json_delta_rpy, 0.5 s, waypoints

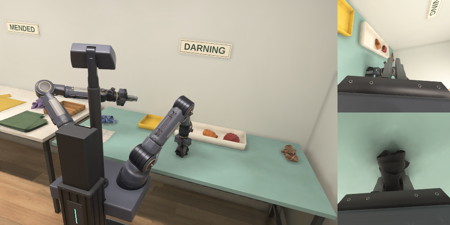R 469 -331 20, 0 0 -100, -34 -94 0, 32. L 470 27 356, 63 -76 -18, -15 -34 93, 8. Base. Camera -791 -537 861, 89 23 -40, 28 -96 8

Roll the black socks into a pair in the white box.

{"right": {"position": {"x": 13.2, "y": -0.3, "z": 60.4}, "rotation": {"roll": 1.5, "pitch": -5.5, "yaw": -8.9}, "grip": 0.27}, "left": {"position": {"x": -0.2, "y": 0.0, "z": 0.1}, "grip": 0.08}, "base": {"forward": 0.0, "left": -0.1, "turn_left": 0.0}}
